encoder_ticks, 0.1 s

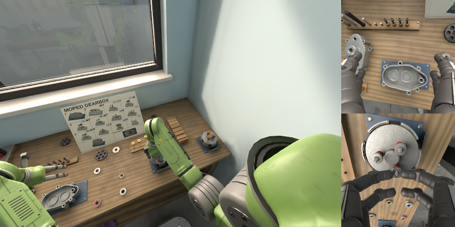R joints -13 -31 83 52 141 131 -40, 438 -77 84, -3 14 -99, -99 -14 1, 11, tips 18 -15 130, 18 12 131, -18 12 130, -18 -12 130. L joints 26 -27 80 64 146 112 -152, 512 393 165, 40 14 -91, 3 -99 -15, 126, tips 18 74 147, 18 -74 147, -18 -74 147, -18 74 147. Torso joints 784. Base. Camera 106 -32 772, 64 -28 -72, -41 -91 0
1899,1694,2997,2643,3651,3538,1589,11,18,-15,130,18,12,131,-18,12,130,-18,-12,130,2340,1737,2958,2779,3705,3326,318,126,18,74,147,18,-74,147,-18,-74,147,-18,74,147,784,0,0,2048

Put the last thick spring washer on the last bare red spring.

1899,1695,2996,2643,3652,3537,1590,9,18,-14,130,18,11,131,-18,12,130,-18,-11,130,2340,1737,2958,2779,3705,3326,318,126,18,74,147,18,-74,147,-18,-74,147,-18,74,147,784,0,0,2048
